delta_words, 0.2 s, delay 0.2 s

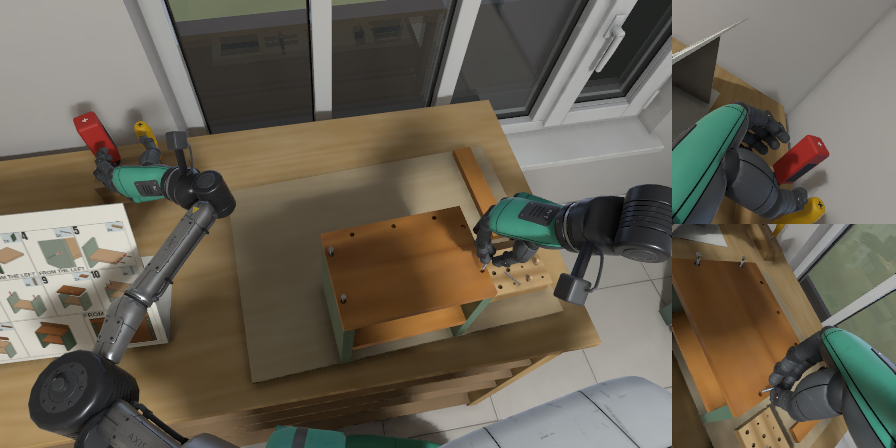R 233 598 293, 0 100 -1, -74 0 67, 0, tips 15 39 124, 24 53 125, 6 55 125, -9 40 65, -21 39 58. L -372 647 529, -46 24 86, 88 0 47, 54, tips 15 -12 124, 21 -81 126, 4 -82 126, -13 -82 122, -28 -84 110. Base. Camera 880, 1 87 50, 100 -1 0

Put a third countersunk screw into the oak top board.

R right 1 down 4 away 1 close 1t501501499i500499500m500500499r500500500l500500500 L right 0 close 1t500500500i500500500m500500500r500500500 B500500500
